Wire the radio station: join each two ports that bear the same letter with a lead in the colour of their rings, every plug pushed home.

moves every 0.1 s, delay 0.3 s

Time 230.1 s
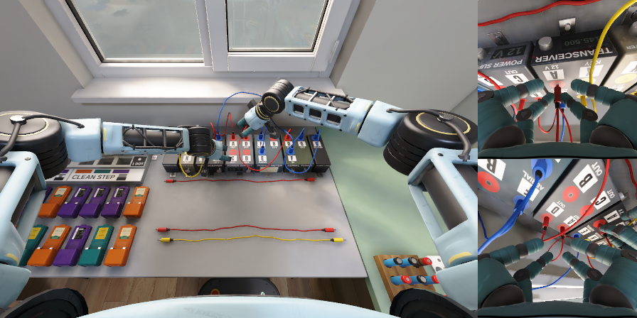C553 R507620372467586538425500433032t519476609i519524609m481516631r481485631e578558296 L477638356508585551402499518032t519524609i519476609m481489632r481512632e413557294 E500553

L502502499
L501502498
L499502498
hold
L499501499
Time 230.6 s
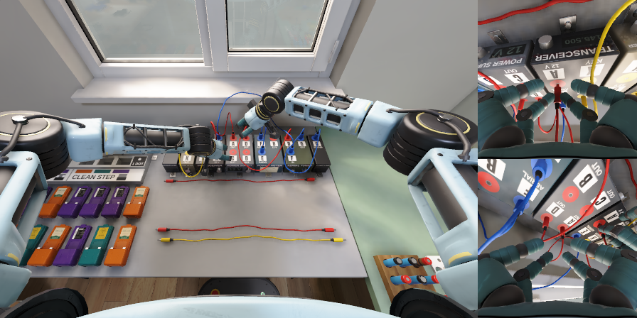C553 R507620372467586538425500433032t519476609i519524609m481516631r481485631e578558296 L478638357508586551402499518032t519524609i519476609m481489632r481512632e414557295 E500553

hold
hold
Lm500515492r500487493
Lr500486492
hold
L500500499
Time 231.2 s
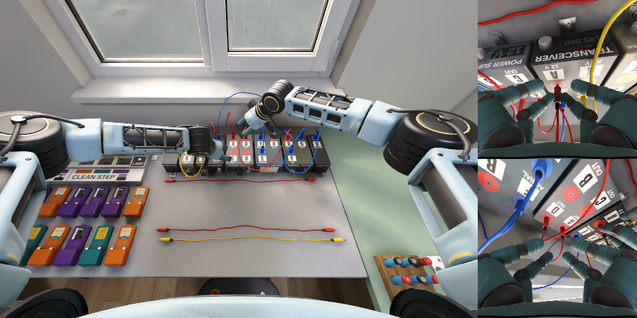C553 R507620372467586538425500433032t519476609i519524609m481516631r481485631e578558296 L477638357508586551402499518032t519524609i519476609m481489632r481512632e413557294 E500553

hold
Lm500513493
hold
hold
hold
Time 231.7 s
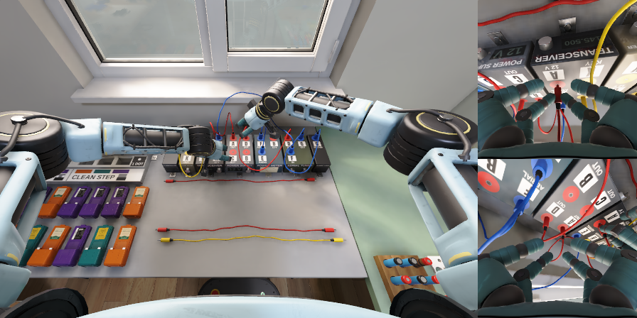C553 R507620372467586538425500433032t519476609i519524609m481516631r481485631e578558296 L477639356508586551402499518032t519524609i519476609m481490630r481513631e413557294 E500553

L500502499500500498500
L500503499500500497500
L499504497500500497500
L499504497
L498504498
L498503501
L500503502
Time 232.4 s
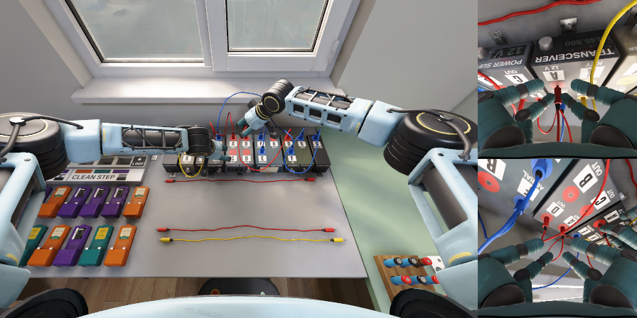C553 R507620372467586538425500433032t519476609i519524609m481516631r481485631e578558296 L477639357510585551402501518032t519524609i519476609m481490630r481512631e412558294 E500553

L502502502
L503502500
L503502498
L501502498e504499502
hold
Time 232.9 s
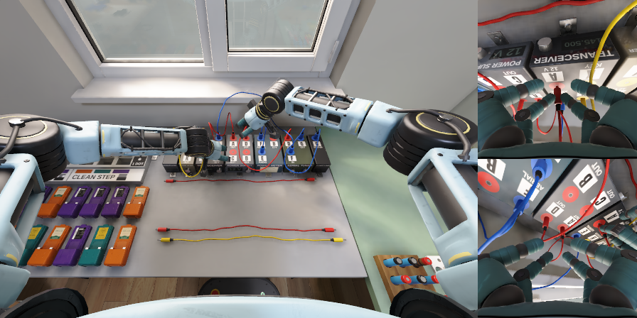C553 R507620372467586538425500433032t519476609i519524609m481516631r481485631e578558296 L477639357511585551402502518032t519524609i519476609m481490629r481512631e412558294 E500553

L499500499
L499498499
hold
L500498499
hold
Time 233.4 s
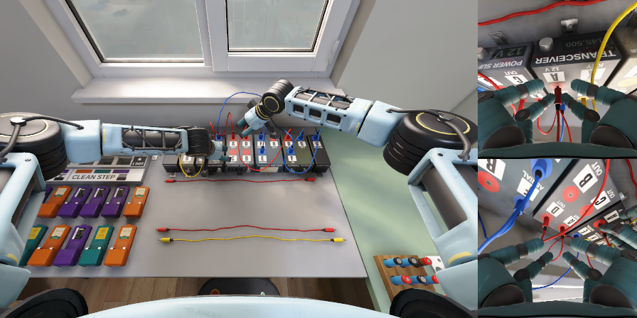C553 R507620372467586538425500433032t519476609i519524609m481516631r481485631e578558296 L477639357511585551402502517032t519524609i519476609m481490629r481512631e413557294 E500553

hold
hold
Lm500495499r500505500
Lm500487499r500509500
Lm500489498r500513499
Lm500489499r500508499
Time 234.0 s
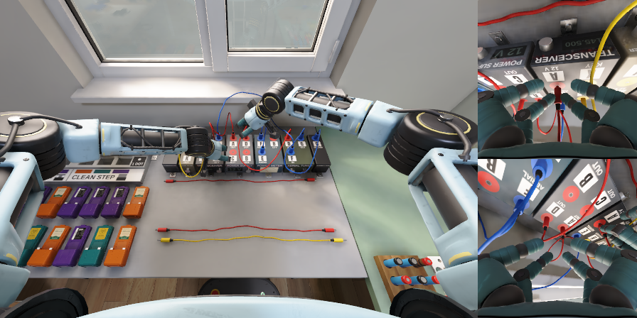C553 R507620371467586538425500433032t519476609i519524609m481516631r481485631e578558296 L477639356511586550402502518032t519524609i519476609m481490629r481512631e412557294 E500553

Lm500499501r500500501
Lm500503503r500495501
Lm500505503r500494501
Lm500504502
hold
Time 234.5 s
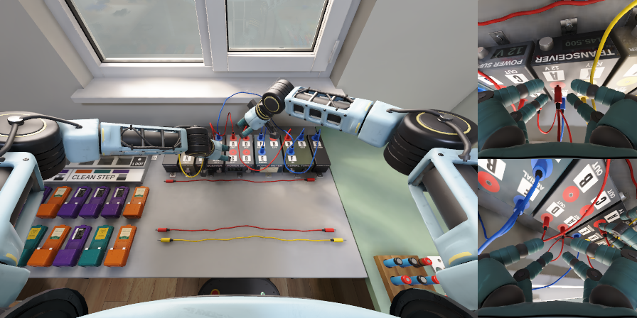C553 R507620371467586538425500433032t519476609i519524609m481516631r481485631e578558296 L477639356511586551402502518032t519524609i519476609m481478628r481522631e412557294 E500553

hold
L500496500501500499500
L499493500
L499490501
L499490501501500499500
L499492501
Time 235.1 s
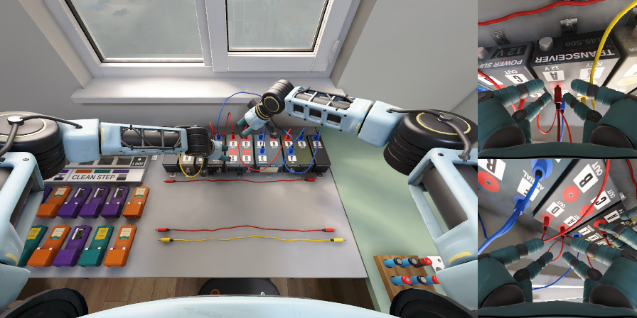C553 R507620371467586538425500433032t519476609i519524609m481516631r481485631e578558296 L477639356511585551402502518032t519524609i519476609m481483631r481517631e412557294 E500553

hold
L500497499
hold
hold
hold
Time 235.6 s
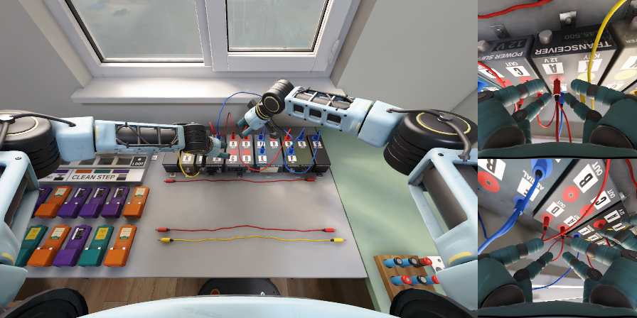C553 R507620371467586538425500433032t519476609i519524609m481516631r481485631e578558296 L477636357512585552402503518032t519524609i519476609m481483631r481517631e411556293 E500553

Lm500508500r500493500
Lm500514497r500486497
hold
Lr500491497
Lm500513494r500487494
Lm500515493r500485493
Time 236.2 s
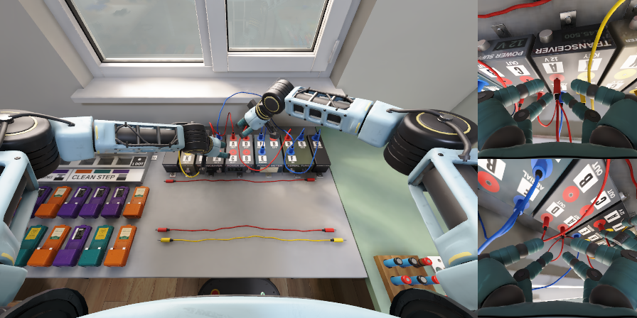C553 R507620371467586538425500433032t519476609i519524609m481516631r481485631e578558296 L477635357512585552402503518032t519524609i519476609m481488631r481512631e411555293 E500553

Lm500515493
Lr500485493
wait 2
L501503499499500502500
L502507500498500504500
L502512499498500504500
L501517498
L500518498498500502500
L500518500
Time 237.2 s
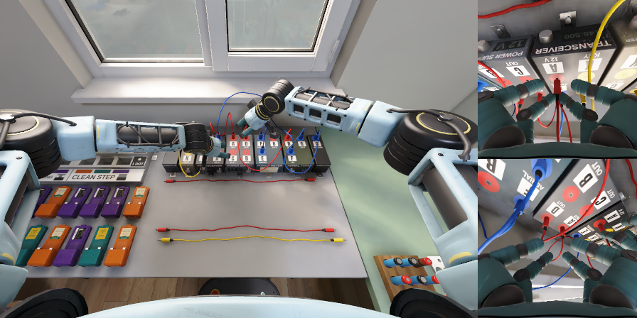C553 R507620372467586538425500433032t519476609i519524609m481516631r481485631e578558296 L477636357511585551402502518032t519524609i519476609m481491630r481509630e412556294 E500553

L500516500498500501500
L500515501
hold
L499513500
L499506498
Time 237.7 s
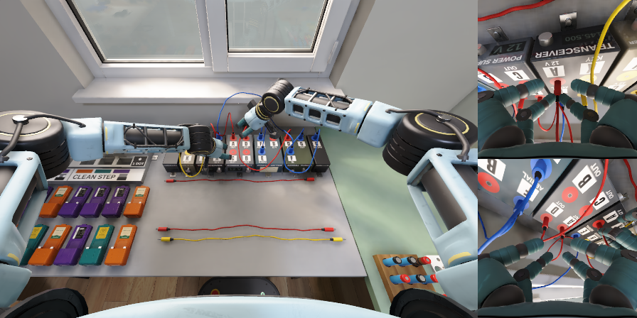C553 R507620372466586538425501433032t519476609i519524609m481516631r481485631e578559297 L478638359509585552402500517032t519524609i519476609m481491629r481509630e414557296 E500553

L499499498
L499498498
hold
hold
hold
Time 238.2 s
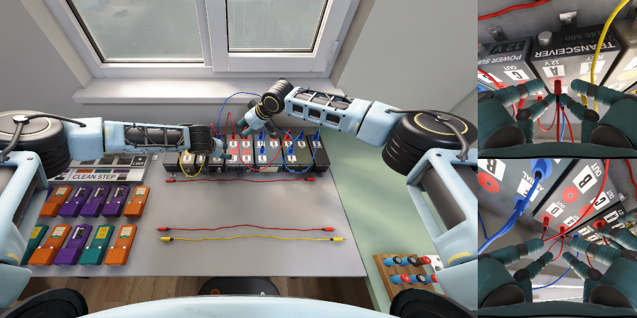C553 R507620372466586538425500433032t519476609i519524609m481516631r481485631e577559297 L477638359509585552402499517032t519524609i519476609m481492629r481510630e414557295 E500553

hold
Lm500515493
Lm500491500r500509500
Lm500488499r500512499
Lm500489498r500511498
Lm500492499r500508499
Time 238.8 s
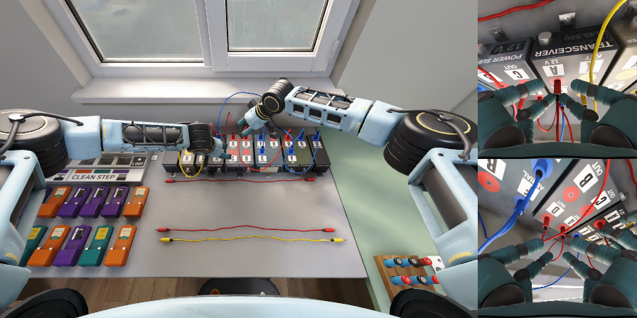C553 R507620371467586538425500433032t519476609i519524609m481516631r481485631e578558296 L477637357508586550402500518032t519524609i519476609m481491630r481509630e413556294 E500553

Lm500500501r500500501
Lm500503502r500496502
Lm500505502
L500499499r500496501
hold
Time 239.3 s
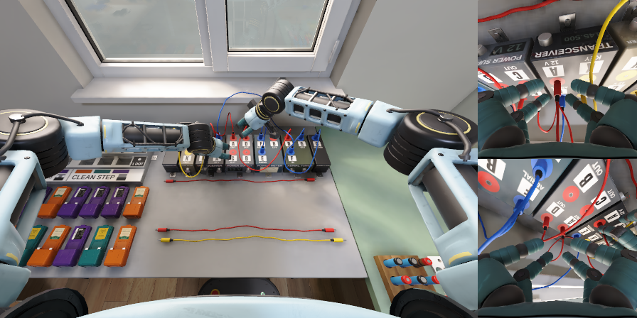C553 R507620371467586538425500433032t519476609i519524609m481516631r481485631e578558296 L477637357508586550402499518032t519524609i519476609m481480629r481521629e413556294 E500553

hold
R503494495 L500493498
R507489490 L499485497e498489500
R518487476 L497471492
R529490461499499499500 L493460484
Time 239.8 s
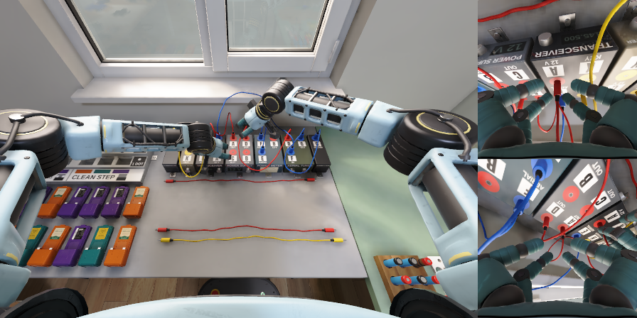C553 R507620371467586538425500433032t519476609i519524609m481516631r481485631e578558296 L477637357508586550402499518032t519524609i519476609m481485631r481515631e413556294 E500553

R540495448498498496500e551488476 L487457471
R545500440496496492500 L481462458499500501500
R547504439492492483500 L475474449496503504500
R545505441488489475500 L472485446492507509500
R540506448486487471500 L472494450487513516500
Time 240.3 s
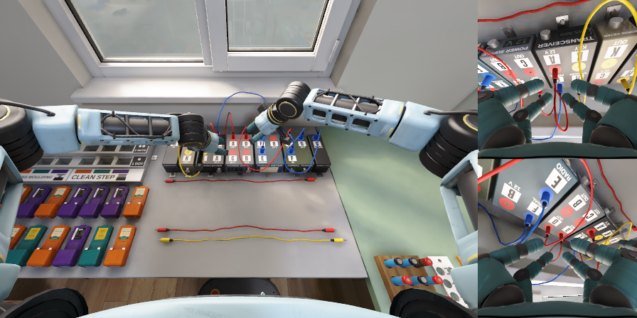C553 R516616359468587538426502433032t519476609i519524609m481516631r481485631e590555291 L475625352509586550402500518032t519524609i519476609m481485631r481515631e408549292 E500553

R536507453485487470500 L474499455482518521500e497482495
R533507458486487470500 L476502458478521525500e506483502
R532507460486488471500 L478503460476522527500e515484508
R531507460486488471500 L479505461476522528500
R530507461487488472500 L480506463476522528500
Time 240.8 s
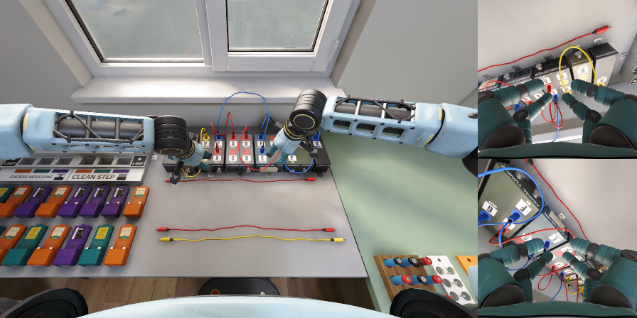C553 R534619338494598521439513422032t519476609i519524609m481516631r481485631e600550286 L464620333500593537406487532032t519524609i519476609m481485631r481515631e398543285 E500553

R529509461487488472500 L480509464476523528500
R529510461487488472500e484496510 L481510465476523528500
R528511462487488471500 L481511466476523528500
R528512462487488471500 L482512466476523528500
R527513462487488472500 L483514467476522528500
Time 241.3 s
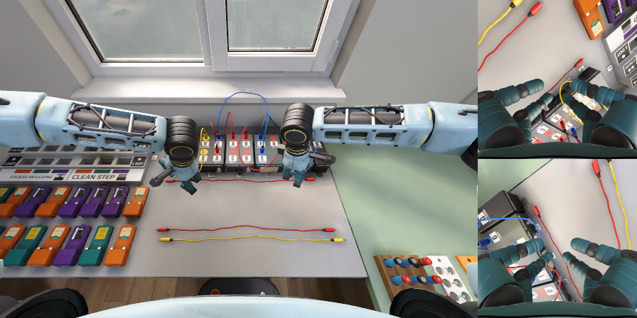C553 R546622322529596506459518410032t519476609i519524609m481516631r481485631e597547287 L455622317471595512430471565032t519524609i519476609m481485631r481515631e404538288 E500553

R527514462487488472500 L483515467477522528500
R527516462487488472500 L484517468477522527500
R526518462488488472500 L484519469477522527500
R526521462488488473500 L484522469477522526500
R526524463489489475500 L484526469479521525500
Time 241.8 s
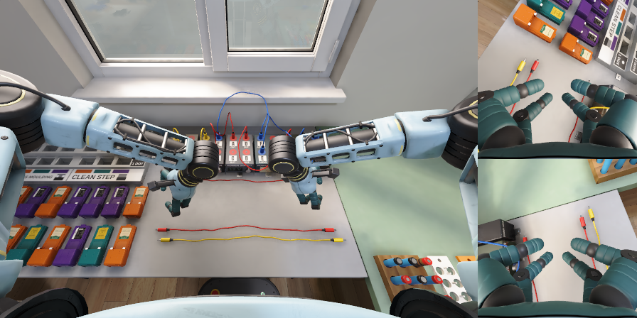C553 R558627307562578498481513403032t519476609i519524609m481516631r481485631e590548291 L447628304438579498465476591032t519524609i519476609m481485631r481515631e417541295 E500553

R526529465491492481500 L484529472484516519500e534532505
R523532470494495487500e487526502 L486531476490511513500e524529502
R516528479 L490527484
R509522487 L494521490
R504513494
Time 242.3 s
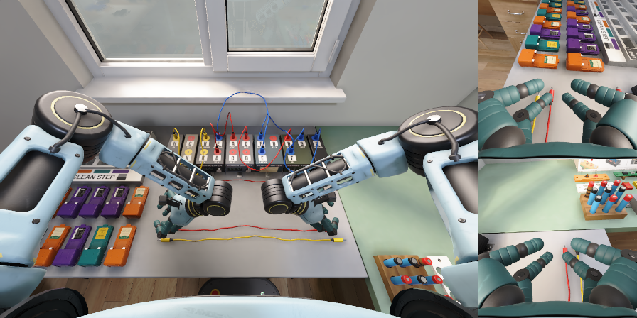C553 R569636293585553499498502400032t519476609i519524609m481516631r481485631e581556295 L440637293415553499497497600032t519524609i519476609m481485631r481515631e432552299 E500553

R501507497 L498506498
hold
hold
hold
hold
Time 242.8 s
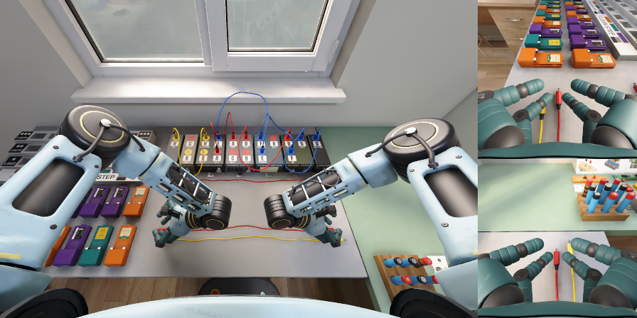C553 R572643289587550499500500400032t519476609i519524609m481516631r481485631e579563295 L438643290413550500500499600032t519524609i519476609m481485631r481515631e436559299 E500553

hold
hold
R499500500
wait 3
R502502500 L498503500
R504506501 L496506501499500500500
R504512501 L495512501
R504517501 L496517501
R502519500 L497519501500501500500
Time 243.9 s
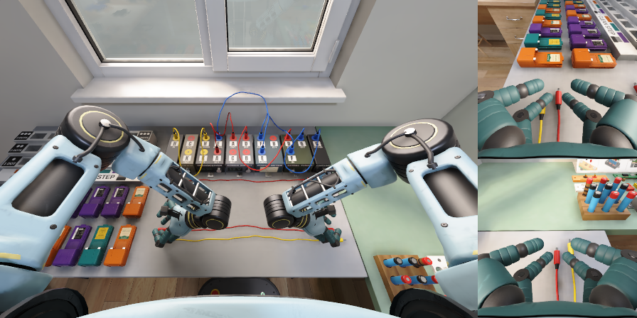C553 R572644289587550499500500400032t519476609i519524609m481516631r481485631e579563295 L438644290414550500500499600032t519524609i519476609m481485631r481515631e435559299 E500553

R501517500 L498517500
R500513499 L499513500
R500509499 L500509499
hold
L500503499m500499501
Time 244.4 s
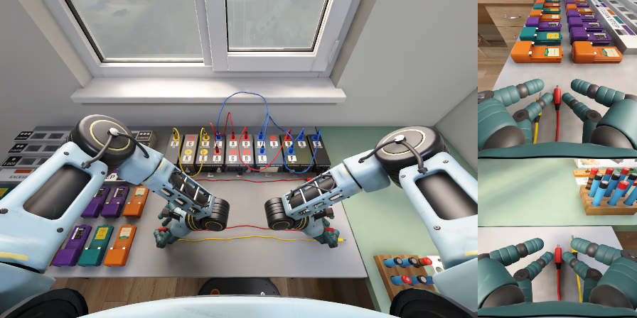C553 R574650290587550499499500400032t519476609i519524609m481516631r481485631e578567295 L436650290413550500501500600032t519524609i519476609m481485631r481515631e436563299 E500553

Lm500497502
Lm500495502
Lm500493502
Rr500499500 Lm500492502r500501501
Rr500499501 Lm500491502
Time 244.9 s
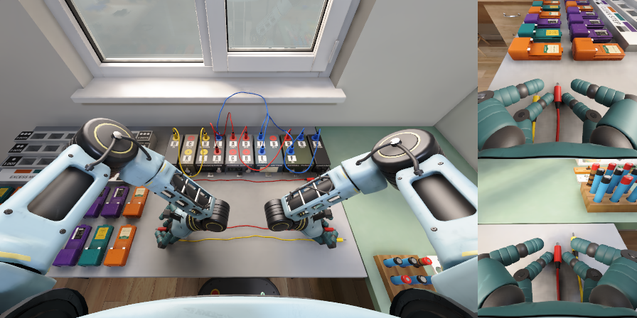C553 R573652290587550499499500400032t519476609i519524609m481516631r481485631e577568295 L436652291413550501501500600032t519524609i519476609m481486631r481515631e437565299 E500553

Lm500512497r500484496
Rr500498501 Lm500515496r500483495
Lr500485496
Lm499512497r500490497
Lm499511497
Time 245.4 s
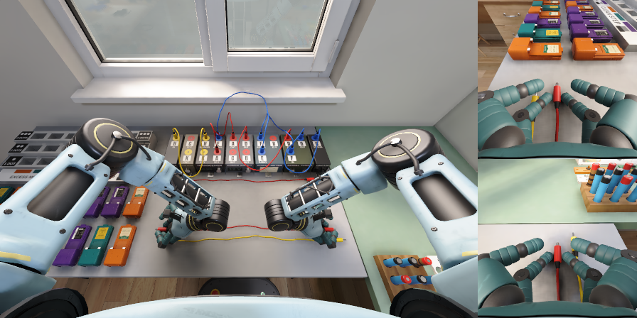C553 R573652290586550499500500400032t519476609i519524609m481516631r481485631e577568295 L436652291413550500501500600032t519524609i519476609m481485631r481511631e437565299 E500553

Rr500499500 Lm498511497
Lm498510497
Lm498510497
Rr500499499 Lm498510497
Lm498509497
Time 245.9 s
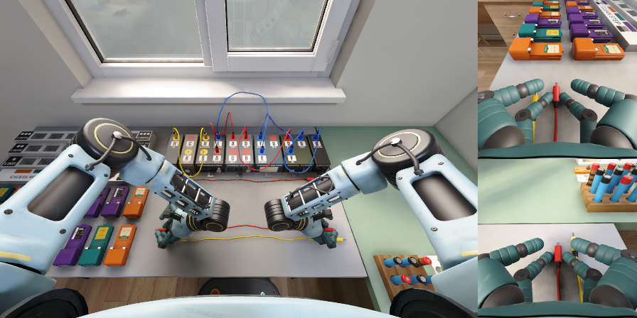C553 R573652290586550500500500400032t519476609i519524609m481516631r481485631e577568295 L436652291413550500501500600032t519524609i519476609m481486632r481510631e437565299 E500553

Lm497509497
Rr500500501 Lm497509497
Rm500499501 Lm497508498r501490496
Lm497508498r501490496
Rm500492501r500499500 Lm497508498r501490496
Rm500481494r500514496 Lm496507498r501490496
Rr500519494 Lm496507498r501490496
Rr500519494 Lm496507498r501490496
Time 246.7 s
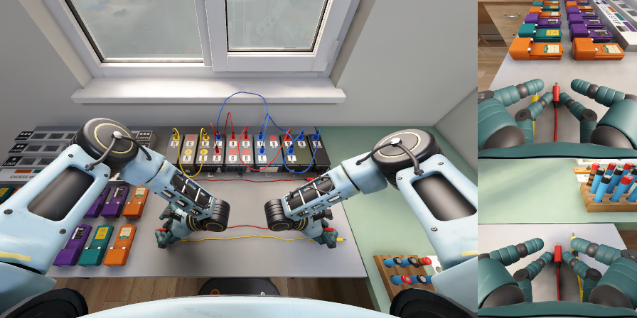C553 R573652290586550499500500400032t519476609i519524609m481515631r481484631e577568295 L437652291413550500501500600032t519524609i519476609m481486632r481510631e437565299 E500553

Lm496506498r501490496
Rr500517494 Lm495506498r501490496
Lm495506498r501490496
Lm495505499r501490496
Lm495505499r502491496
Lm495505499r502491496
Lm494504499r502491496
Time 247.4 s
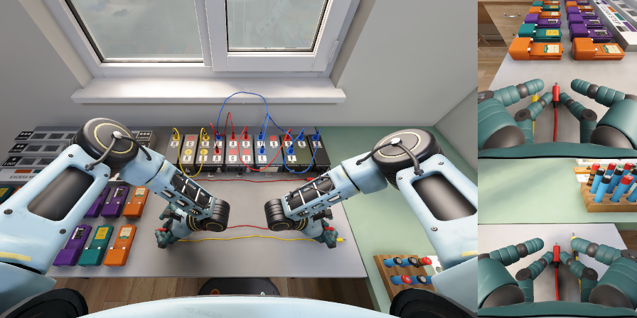C553 R573652290586550500500500400032t519476609i519524609m481510632r481487632e577568295 L437652291413550501501500600032t519524609i519476609m481485632r481509631e437565299 E500553

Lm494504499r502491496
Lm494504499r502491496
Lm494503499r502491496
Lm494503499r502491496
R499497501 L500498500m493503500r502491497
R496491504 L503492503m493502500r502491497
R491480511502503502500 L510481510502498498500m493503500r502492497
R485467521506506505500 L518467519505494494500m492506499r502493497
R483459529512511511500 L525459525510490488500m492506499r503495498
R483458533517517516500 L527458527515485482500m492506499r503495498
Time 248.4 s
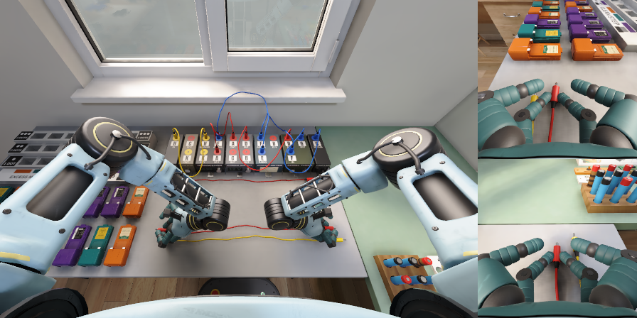C553 R573650291586550499499500400032t519476609i519524609m481511632r481487632e577567295 L437651291414550501501500600032t519524609i519476609m481482633r481507631e437564299 E500553

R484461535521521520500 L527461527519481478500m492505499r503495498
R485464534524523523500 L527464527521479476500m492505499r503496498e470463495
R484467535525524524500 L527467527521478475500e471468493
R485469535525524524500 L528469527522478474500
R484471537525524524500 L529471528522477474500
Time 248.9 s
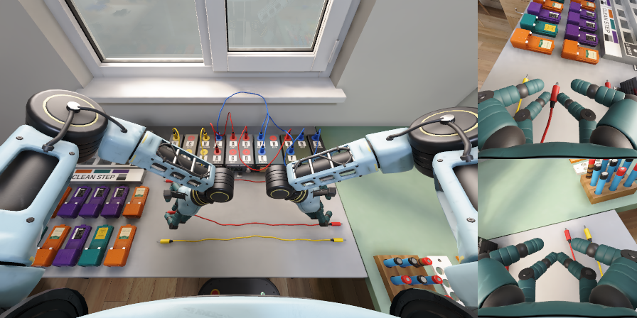C553 R566636303575566495479517404032t519476609i519524609m481505630r481494630e584556294 L447636301426567497482485597032t519524609i519476609m481482634r481507631e430552299 E500553

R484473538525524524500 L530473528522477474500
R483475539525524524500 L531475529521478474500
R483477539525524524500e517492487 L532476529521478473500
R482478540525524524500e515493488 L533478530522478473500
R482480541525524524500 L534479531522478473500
